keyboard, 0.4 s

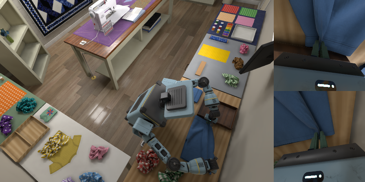R 491 1546 195, 4 100 -2, 85 -4 -52, 7. L 613 1545 625, 0 100 0, -85 0 53, 7. Base. Camera 1576, -6 82 56, 100 8 0

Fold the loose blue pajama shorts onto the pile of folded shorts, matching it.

R> d2 f5 s1 L> f3 x1
